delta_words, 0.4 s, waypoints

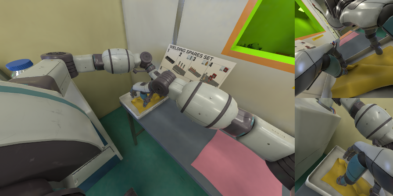R -52 447 432, -13 98 13, -71 -18 68, 80, tips 21 8 153, 30 108 155, 6 108 155. L 94 457 491, 22 95 -22, -67 31 68, 3, tips 21 -46 154, 30 -62 149, 6 -76 155. Base. Head 48 45. Camera 487, 0 71 71, 100 0 0

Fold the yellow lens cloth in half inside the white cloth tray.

R left 3 away 13 tipnear 2 tipright 2 open 6t500497500i500502500m500503500 L down 3 near 1 tipaway 0 close 3t508499498i500507496m500500500 B500500500
